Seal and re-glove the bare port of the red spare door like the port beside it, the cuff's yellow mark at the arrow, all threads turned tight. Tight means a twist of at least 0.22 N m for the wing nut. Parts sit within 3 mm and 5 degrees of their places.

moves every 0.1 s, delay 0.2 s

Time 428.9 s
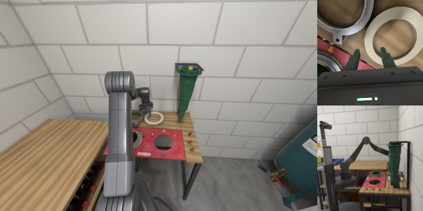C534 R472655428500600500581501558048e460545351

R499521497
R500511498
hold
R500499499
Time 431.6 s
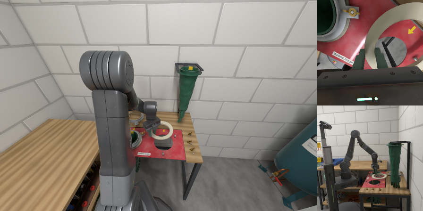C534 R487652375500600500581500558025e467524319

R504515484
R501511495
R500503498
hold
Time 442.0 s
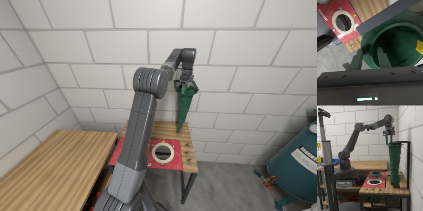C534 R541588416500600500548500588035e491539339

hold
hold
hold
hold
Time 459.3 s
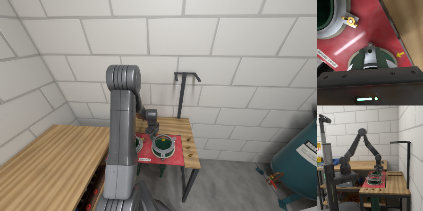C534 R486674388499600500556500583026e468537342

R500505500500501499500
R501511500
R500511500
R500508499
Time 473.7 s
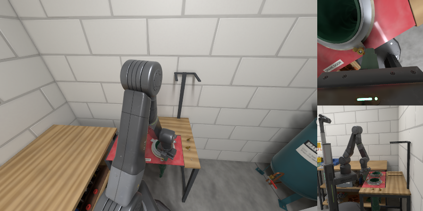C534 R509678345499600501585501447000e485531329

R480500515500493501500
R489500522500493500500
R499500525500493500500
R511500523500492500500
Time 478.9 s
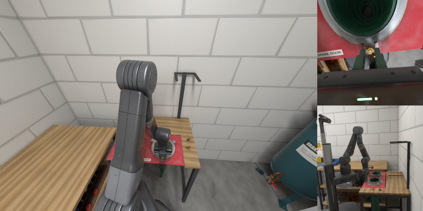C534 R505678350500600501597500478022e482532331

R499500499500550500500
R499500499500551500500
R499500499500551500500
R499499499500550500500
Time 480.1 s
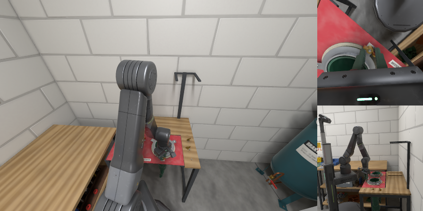C534 R504678350500600500419500441023e482532331

R499499499500512500500
hold
hold
R499499499500494500526
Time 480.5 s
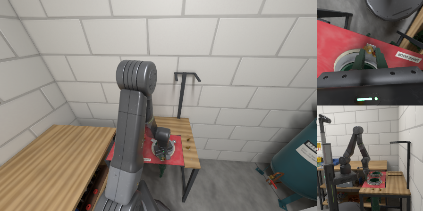C534 R504678350500600500406500466024e482532331

R500496499500488500500
R500487499500491500500
R502480500500494499500
R509482504500484500500
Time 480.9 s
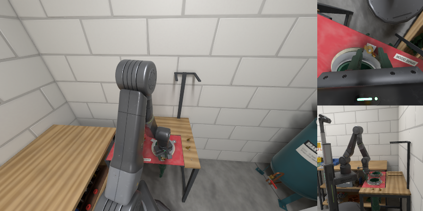C534 R504678350500600500409500458037e481531331

R517488508500470500500
R523495511500460500500
R526498512500454500500
R528500513500451500500
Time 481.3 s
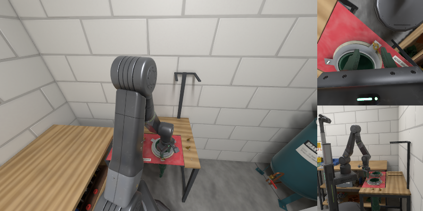C534 R510670353500600500429500429051e481528324

R528500513500451500500
R528499512500451500500
R528499512500451499500
R528499513501451499500
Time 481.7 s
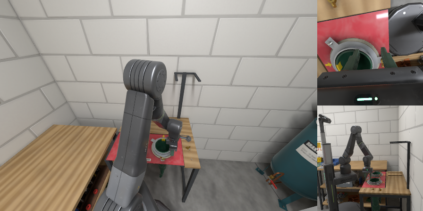C534 R522670358500600500495500400051e488531327

R527500513500451500500
R528500513500451500500
R528500513500450500500
R528499513500450500500
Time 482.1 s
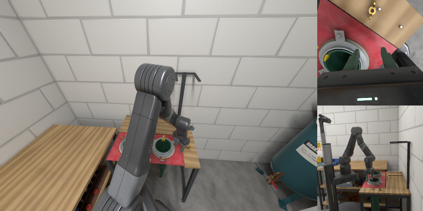C534 R535670364500600500564500423051e495534330

R527499512500451499500
R524500511501453499500
R519503509500457500500
R513511506500474500500
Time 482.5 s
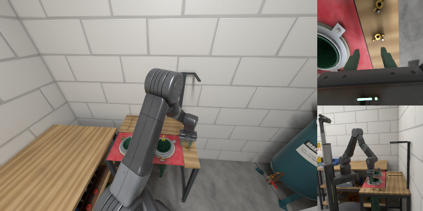C534 R547670370500600500599500488051e502539333

R508516503500491500500
R504511501
R500503500
hold
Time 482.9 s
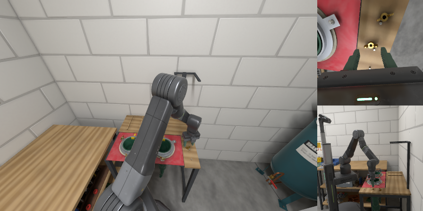C534 R553675372499600500598501520050e507544336

hold
R500506500
R500512501
R500514501
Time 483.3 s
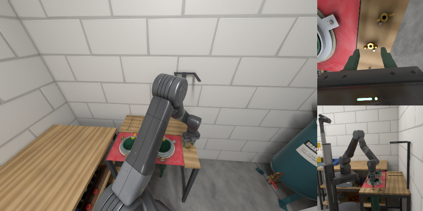C534 R553676373499600500598501520050e507545337

R499513500
R499508500
hold
hold
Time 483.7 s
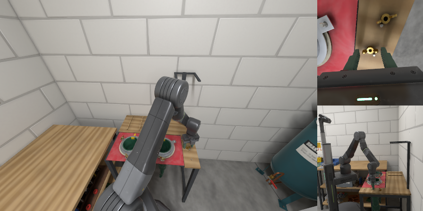C534 R553682373499600500598501520050e509548340

R499499499500500500474
hold
hold
hold
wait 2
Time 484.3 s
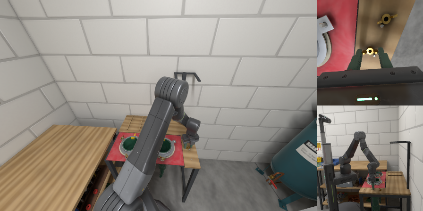C534 R553682373499600500598501520038e509548340

R500490499
R499478500
R495468502
R488466505500499500500
R478476511500493500500
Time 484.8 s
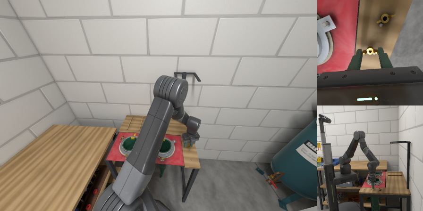C534 R553678373499600500598501520038e508546338

R468488516500487500500
R462497519500484500500
R460500520500485500500
R467501517500488500500
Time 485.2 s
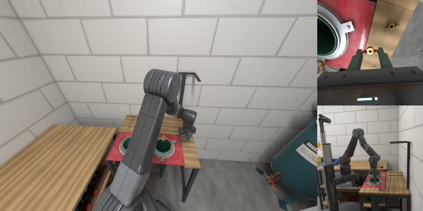C534 R544667378500600500595500530038e499539335

R476500512501491500500
R487500505
R496499501
hold
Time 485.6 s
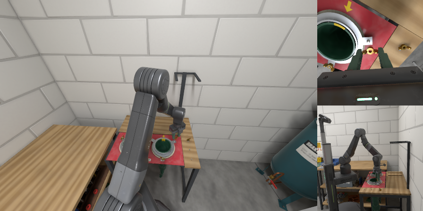C534 R530668385500600500588500547038e491539338

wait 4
R500499499
hold
hold
hold
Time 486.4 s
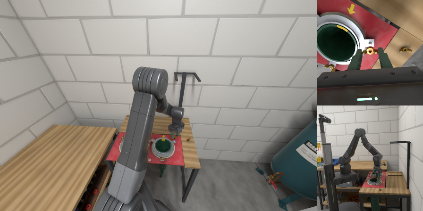C534 R529668386500600500588500548038e491539338

R499508499
R499516499
R499517499
R499514500
R499512499
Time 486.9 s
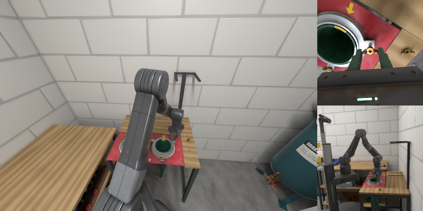C534 R529672386500600500588500548038e492541340

R500511499500503500500
R500506499500522500500
R500501499500542500500
R500501499500551500500
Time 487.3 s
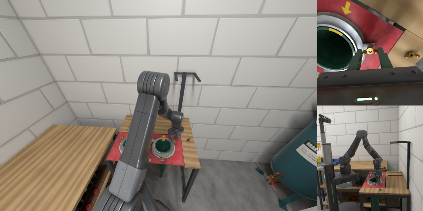C534 R529678386500600500591500542038e493544344

R500501499500553500500
R500501499500553500500
R500501498500553500500
R500501498500553500500
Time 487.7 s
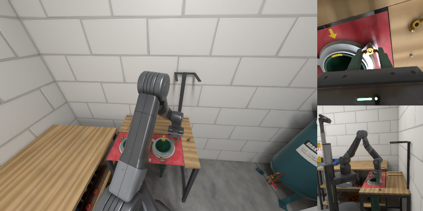C534 R529678386500600500595500468038e493544344

R500501498500549500500
R500501498500530500500
R500501498500511500500
hold
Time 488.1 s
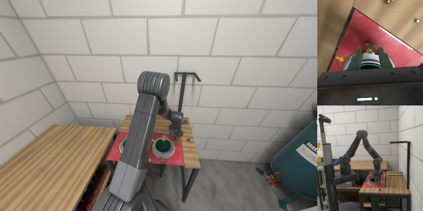C534 R529678386500600500549500413038e493544344

hold
R500499499
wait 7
R500499499500500500511
hold
hold
hold
hold
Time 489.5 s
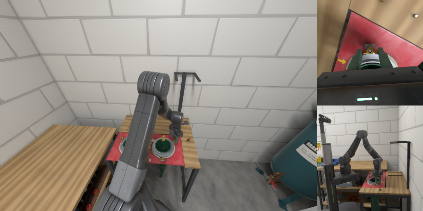C534 R529678386500600500546500411038e493544344

hold
hold
R505500502
R513500507500500500460
R514499506500500500460
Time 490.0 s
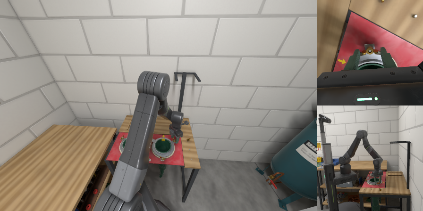C534 R529678386500600500546500411049e493544344

R508499501500500500460
R502499496
R500499495
R500499495500500499468
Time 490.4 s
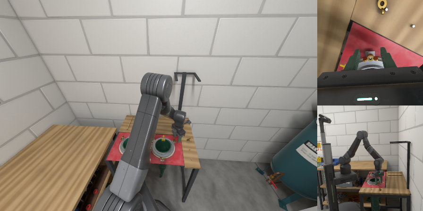C534 R534678388500600500546500411049e496546345

R500500495
R499499496
R499499496
R497499490500498500500
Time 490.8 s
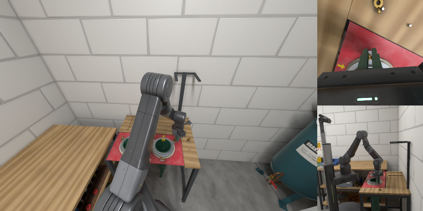C534 R534678386500600500546500411008e496545344

R493500482500495500500
R486499482500494500500
R477500489500493501500
R475500502500492501500
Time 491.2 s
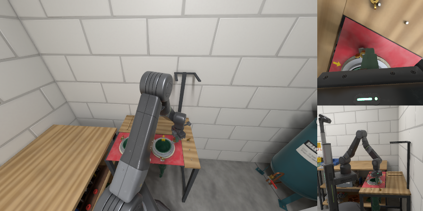C534 R533678382501600500549500413000e495543342

R478500513500493500500
R486499520500493500500
R496499525500493500500
R508500523500493500500
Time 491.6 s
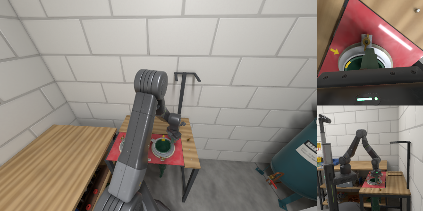C534 R523678382500600500558500418000e490542343

R518500518500493500500
R524499508501493500500
R526499496501493500500
R521499485500492500500
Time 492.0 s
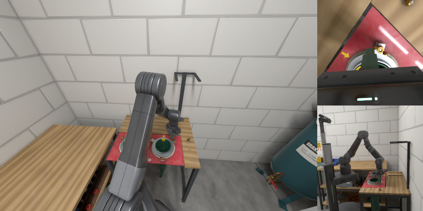C534 R526678392500600499566499425000e491546347

R513499478500492500500
R502499474500493500500
R491500474500493499500
R482500481500493499500
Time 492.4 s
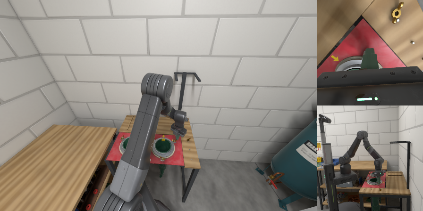C534 R535678387500600500575500433000e497546344

R475500490500493500500
R474499503500493500500
R477499513500493500500
R486499521500493501500
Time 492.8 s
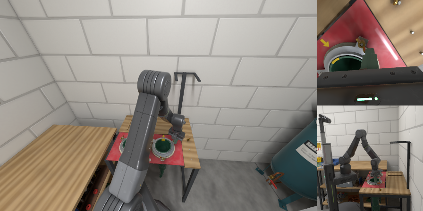C534 R528678379500600500581500442000e493542341

R497500525500493501500
R509500523500493500500
R518499518500493500500
R523499508501493500500
